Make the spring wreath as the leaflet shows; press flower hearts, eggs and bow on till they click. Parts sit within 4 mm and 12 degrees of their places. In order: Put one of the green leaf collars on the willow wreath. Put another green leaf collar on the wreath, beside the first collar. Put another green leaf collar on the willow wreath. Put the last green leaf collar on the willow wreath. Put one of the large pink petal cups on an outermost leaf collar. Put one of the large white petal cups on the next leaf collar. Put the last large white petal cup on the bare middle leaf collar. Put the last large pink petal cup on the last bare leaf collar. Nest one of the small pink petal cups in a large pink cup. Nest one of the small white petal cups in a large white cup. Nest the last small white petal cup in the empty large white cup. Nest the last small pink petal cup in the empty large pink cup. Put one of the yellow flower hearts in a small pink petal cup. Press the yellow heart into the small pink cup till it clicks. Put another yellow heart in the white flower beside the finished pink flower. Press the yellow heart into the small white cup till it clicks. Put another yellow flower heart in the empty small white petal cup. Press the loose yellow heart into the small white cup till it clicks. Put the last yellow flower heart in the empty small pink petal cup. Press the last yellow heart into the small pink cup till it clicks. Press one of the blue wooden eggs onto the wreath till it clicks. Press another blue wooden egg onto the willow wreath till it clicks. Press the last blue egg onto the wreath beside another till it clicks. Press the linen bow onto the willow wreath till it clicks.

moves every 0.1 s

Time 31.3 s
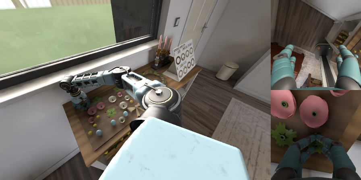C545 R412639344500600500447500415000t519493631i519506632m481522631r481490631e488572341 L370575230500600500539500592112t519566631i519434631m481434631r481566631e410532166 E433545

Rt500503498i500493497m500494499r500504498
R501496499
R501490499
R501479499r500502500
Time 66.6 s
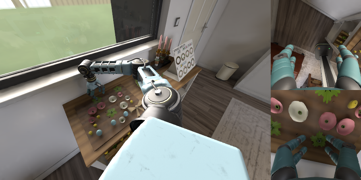C545 R433626361501600499447500415050t518466631i519533631m481533631r481467631e509566350 L370575230500600500539500592112t519566631i519434631m481434631r481566631e410532166 E433545

hold
hold
R499500499
hold
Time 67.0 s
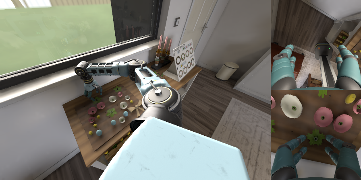C545 R430627360500600500447500415050t518466631i519533631m481533631r481467631e506567349 L370575230500600500539500592112t519566631i519434631m481434631r481566631e410532166 E433545

hold
R501509499
R501518499
R501527500500499500500
R500530500
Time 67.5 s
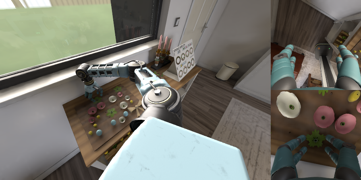C545 R430631360500600500447500415050t518466631i519533631m481533631r481467631e505569349 L370575230500600500539500592112t519566631i519434631m481434631r481566631e410532166 E433545

R501527499
R501520499
R501512499
R501505499
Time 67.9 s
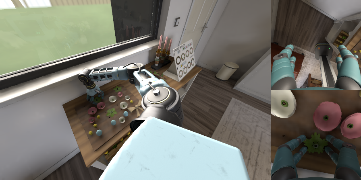C545 R430639360500600500448500415050t518466631i519533631m481533631r481467631e505571348 L370575230500600500539500592112t519566631i519434631m481434631r481566631e410532166 E433545

hold
hold
hold
Rt500505500i500495500m500495500r500505500
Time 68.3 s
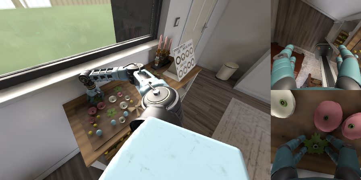C545 R430640360500600500448500415050t518467631i519533631m481533631r481467631e505571348 L370575230500600500539500592112t519566631i519434631m481434631r481566631e410532166 E433545

hold
Rt500505500i500495500r500505500
Rt500505500i500495500m500495500r500505500
Rt500505500i500495500r500505500
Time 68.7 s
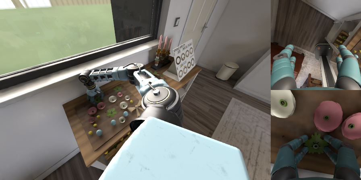C545 R430640360500600500448500415038t518473631i519527631m481528631r481471631e505571348 L370575230500600500539500592112t519566631i519434631m481434631r481566631e410532166 E433545

Rt500506500i500495500m500496500r500501500
Rt500506500i500495500m500495500
Rt500506500i500495500
Rt500506500i500495500m500495500
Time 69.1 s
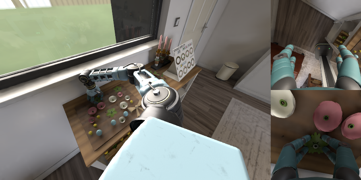C545 R430639360500600500448500415025t518480631i519522631m481525631r481471631e505571348 L370575230500600500539500592112t519566631i519434631m481434631r481566631e410532166 E433545

Rt500506500i500495500m500495500
Rt500506500i500495500m500495500
Rt500501500i500495500m500495500r500501500
Ri500495500m500494500
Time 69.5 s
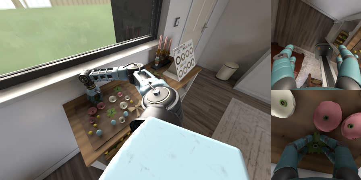C545 R430639360500600500448500415015t518485631i519516631m481524632r481470631e505571348 L370575230500600500539500592112t519566631i519434631m481434631r481566631e410532166 E433545

Ri500495500
Rt500499500i500495500m500493499
Ri500495500m500493499
Ri500495500m500493499
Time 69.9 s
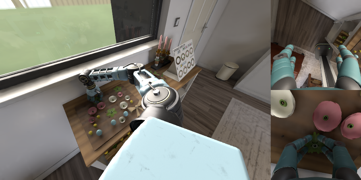C545 R430639360500600500448500415011t518483631i519511631m481522632r481470631e505571348 L370575230500600500539500592112t519566631i519434631m481434631r481566631e410532166 E433545

Ri500495500m500492499
Ri500495500
Ri500499500m500492499
Ri500501500m500492499
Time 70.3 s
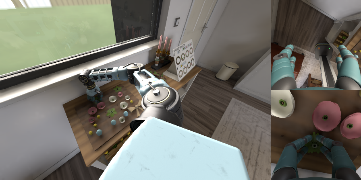C545 R430639360500600500448500415008t518483631i519508631m481520632r481470631e505571348 L370575230500600500539500592112t519566631i519434631m481434631r481566631e410532166 E433545

Rt500503499i500496498m500494498r500504499
Rt500506498i500491496m500489496r500509498
Rt500509497i500486494m500484494r500514497
R502500500t500509497m500483494r500515497
R502495500
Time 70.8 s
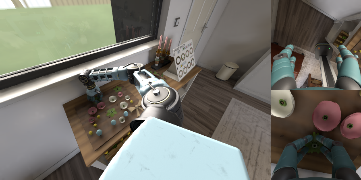C545 R430639360500600500448500415007t519485631i519508631m481520632r481472631e505571348 L370575230500600500539500592112t519566631i519434631m481434631r481566631e410532166 E433545

R502487500
R502474500
R502464500
R501463499e501486503
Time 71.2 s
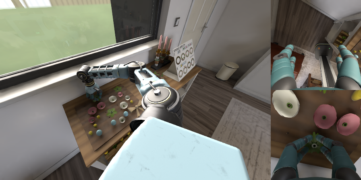C545 R430632360500600500448500415007t519484631i519507631m481520632r481472631e506569349 L370575230500600500539500592112t519566631i519434631m481434631r481566631e410532166 E433545

R501468499e499486503
R500479499e498492501
Rt500506498i500490496m500488496r500510498e498496500
hold
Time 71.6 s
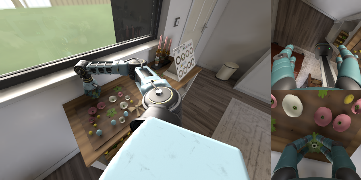C545 R430625360500600500448500415007t519484631i519507631m481520632r481471631e506566349 L370575230500600500539500592112t519566631i519434631m481434631r481566631e410532166 E433545

hold
hold
R512497502
R525494506
R544489511
